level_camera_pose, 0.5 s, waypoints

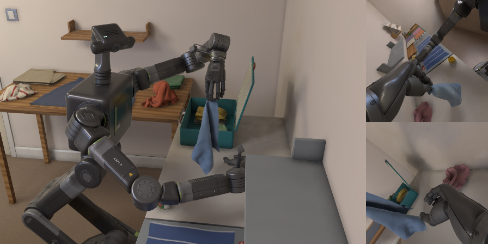R 184 798 1309, -45 21 87, 89 19 41, 30, tips 15 24 124, 21 69 125, 4 69 125, -13 70 122, -27 71 109. L 106 593 1434, -1 100 -4, 20 4 98, 0, tips 13 -42 124, 22 -48 125, 9 -53 127, -13 -47 121, -28 -49 109. Base. Camera 951, 0 44 90, 100 0 0
R546699577455521587589519541030t500500500i500500500m500500500r500500500l500500500 L526648608499600496520504598000t500500500i500500500m500500500r500500500l500500500 B500500500

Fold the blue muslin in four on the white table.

R549698587444519581582523552030t500501500 L523648608499600499552501586000t508460476i496522489m496515492
